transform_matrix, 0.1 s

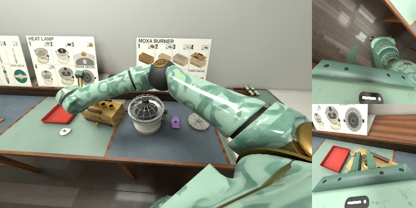R 686 23 170, 85 -12 -52, -14 -99 0, 16. L 385 365 259, 0 2 -100, -20 -98 -2, 38. Base. Head -32 45. Camera 166 -42 504, 61 -37 -70, -52 -85 0
right matrix: 0.515 -0.143 0.845 0.686 -0.075 -0.990 -0.121 0.023 0.854 -0.001 -0.520 0.170; gripper: 0.016
left matrix: 0.979 -0.202 0.000 0.385 -0.202 -0.979 0.016 0.365 -0.003 -0.016 -1.000 0.259; gripper: 0.038
base: 0.000 0.000 0.000
head: -0.551 0.780

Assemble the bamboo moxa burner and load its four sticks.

right matrix: 0.515 -0.142 0.846 0.686 -0.076 -0.990 -0.120 0.023 0.854 -0.003 -0.520 0.163; gripper: 0.000
head: -0.549 0.780
